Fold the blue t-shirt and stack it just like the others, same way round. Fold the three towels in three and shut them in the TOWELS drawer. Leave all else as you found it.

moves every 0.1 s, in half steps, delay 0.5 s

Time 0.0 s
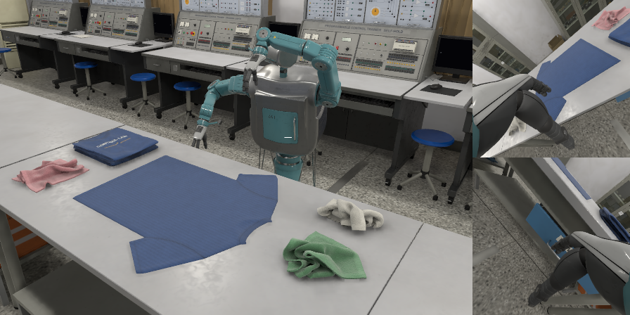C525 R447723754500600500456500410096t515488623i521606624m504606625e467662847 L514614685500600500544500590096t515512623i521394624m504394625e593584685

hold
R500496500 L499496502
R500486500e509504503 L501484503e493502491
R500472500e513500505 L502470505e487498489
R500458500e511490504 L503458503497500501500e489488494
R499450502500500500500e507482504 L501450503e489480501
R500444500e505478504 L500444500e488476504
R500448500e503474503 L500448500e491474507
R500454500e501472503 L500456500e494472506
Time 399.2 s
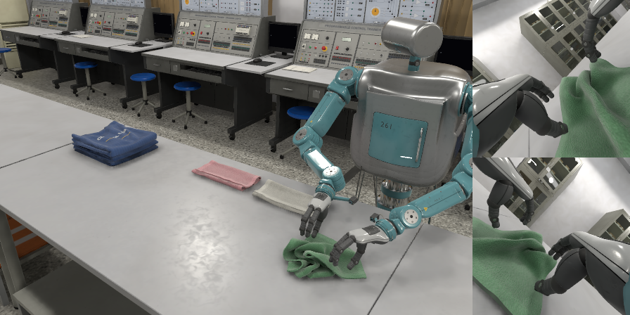C525 R557686510468582453453443432062t515508624i521585625m504585625e570653621 L574685475449583476574556536061t515491625i521415625m504415625e678638525

hold
hold
hold
R498498499
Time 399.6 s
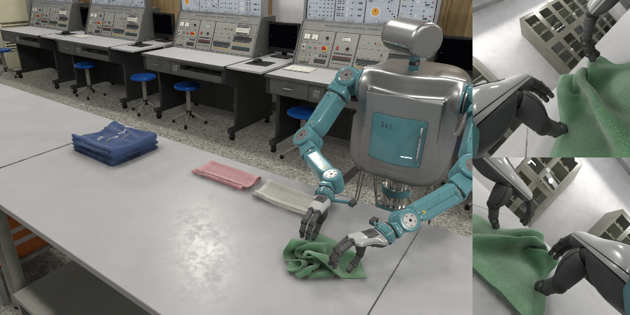C525 R557687510468582453453443433062t515508624i521585625m504585625e570653621 L574687475448582475574557535061t515491625i521415625m504415625e678639526

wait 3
R500502500
R500504500 L500502500
L500504500
R500504500 L500506500
R502506501 L504506499502498501500
R504506501499498502500 L511506498502496501500
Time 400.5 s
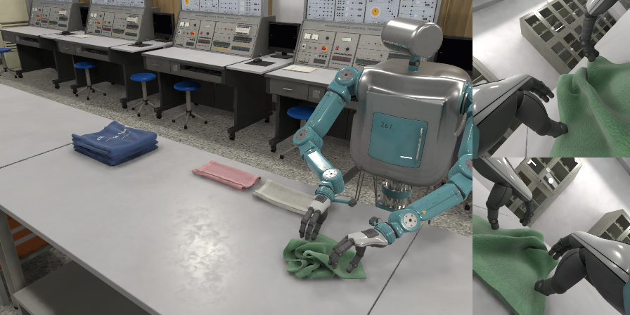C525 R557687510468582453453443433062t515508624i521585625m504585625e570653621 L574687475449582475574557535061t515491625i521415625m504415625e678640526

R504506501 L518508496500494500500
R503506503 L520506496500494500500t500503499
R505506504 L522504497500494500500
R505504504t501496500 L525504496500492500500t500506500
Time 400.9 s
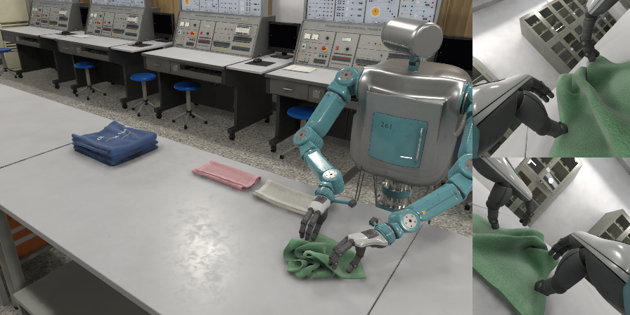C525 R557688510468582453453443433061t515509624i521585625m504585625e570653621 L574688475448582475574557536061t515490625i521415625m504415625e678640526

R507504504 L528506497500490500500
R507504504t501494500 L532506498500488500500t500506500
R509504505 L538506500500488500500
R510504508t501494500 L540508501500486500500t499507500
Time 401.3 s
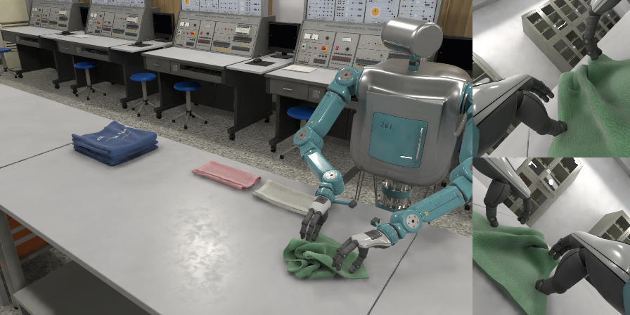C525 R558688510467582452454442432059t515511624i521585625m504585625e570654622 L577688475449582474572557539059t515488624i521415625m504415625e682644527

R512506508t501493500 L543508504500486500500t499507500
R512506508 L546508507500484500500t499508500
R514506509t501492500 L548508508500484500500
R515506512t501492500 L547508512501484498500t498508500
